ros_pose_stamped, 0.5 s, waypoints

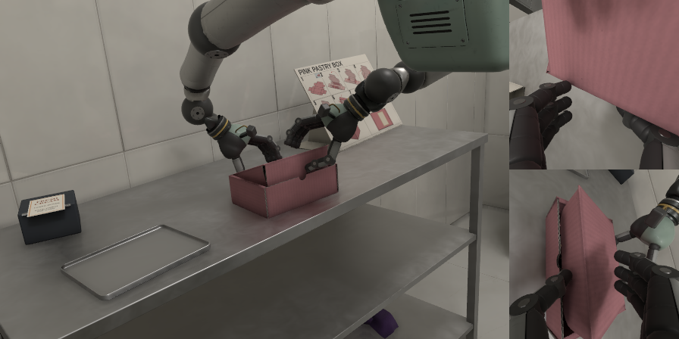R 465 -11 916, 62 49 -61, 74 -9 67, 56, tips 0 -39 145, 23 35 147, 0 35 147, -23 35 147. L 602 -5 858, -28 -60 -75, -15 80 -58, 60, tips 0 40 145, 23 -38 146, 0 -38 147, -23 -37 146. Base. Camera -317 743 1214, 76 -59 -29, -63 -77 -10
right_pose: {position: {x: 0.4653, y: -0.0110, z: 0.9159}, orientation: {x: 0.597, y: 0.670, z: 0.435, w: 0.074}}
right_gripper: {position: 0.0560}
right_thumb: {thumb_x: 0.0000, thumb_y: -0.0388, thumb_z: 0.1452}
right_index: {index_x: 0.0230, index_y: 0.0348, index_z: 0.1467}
right_middle: {middle_x: 0.0000, middle_y: 0.0349, middle_z: 0.1467}
right_ring: {ring_x: -0.0230, ring_y: 0.0348, ring_z: 0.1468}
left_pose: {position: {x: 0.6023, y: -0.0052, z: 0.8578}, orientation: {x: 0.030, y: -0.936, z: 0.313, w: 0.157}}
left_gripper: {position: 0.0596}
left_thumb: {thumb_x: 0.0000, thumb_y: 0.0395, thumb_z: 0.1453}
left_index: {index_x: 0.0230, index_y: -0.0380, index_z: 0.1462}
left_middle: {middle_x: 0.0000, middle_y: -0.0378, middle_z: 0.1467}
left_ring: {ring_x: -0.0230, ring_y: -0.0373, ring_z: 0.1463}
base: {forward: 0.0000, left: 0.0000, turn_left: 0.000}

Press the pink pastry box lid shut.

right_pose: {position: {x: 0.4599, y: -0.0006, z: 0.9067}, orientation: {x: 0.636, y: 0.681, z: 0.360, w: -0.051}}
right_gripper: {position: 0.0497}
right_thumb: {thumb_x: 0.0000, thumb_y: -0.0345, thumb_z: 0.1449}
right_index: {index_x: 0.0230, index_y: 0.0335, index_z: 0.1466}
right_middle: {middle_x: 0.0000, middle_y: 0.0336, middle_z: 0.1466}
right_ring: {ring_x: -0.0230, ring_y: 0.0335, ring_z: 0.1467}
left_pose: {position: {x: 0.6006, y: -0.0062, z: 0.8569}, orientation: {x: 0.032, y: -0.935, z: 0.314, w: 0.160}}
left_gripper: {position: 0.0610}
left_thumb: {thumb_x: 0.0000, thumb_y: 0.0405, thumb_z: 0.1449}
left_index: {index_x: 0.0230, index_y: -0.0378, index_z: 0.1462}
left_middle: {middle_x: 0.0000, middle_y: -0.0377, middle_z: 0.1467}
left_ring: {ring_x: -0.0230, ring_y: -0.0377, ring_z: 0.1463}
